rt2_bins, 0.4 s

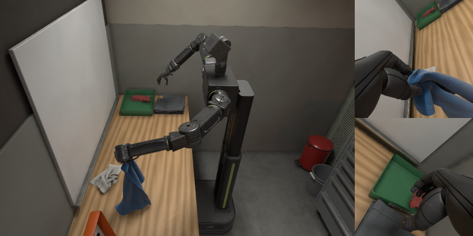R 412 -528 302, 0 0 -100, 98 -18 0, 50, tips 13 8 104, 18 71 105, 3 71 105, -11 71 102, -23 73 92. L 547 429 375, 1 -9 -100, -39 92 -9, 3, tips 10 -32 105, 18 -47 107, 0 -47 108, -11 -39 102, -23 -40 92. Base. Camera 310 1260 1254, -1 -81 -59, -100 0 2

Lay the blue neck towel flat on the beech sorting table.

0 128 128 128 128 128 128 98 128 128 128 128 128 128 128 128 128 128 128 128 128 128 128 119 108 153 115 125 108 255 128 128 128 128 128 128 128 128 128 128 128 128 128 128 128 128 128 128
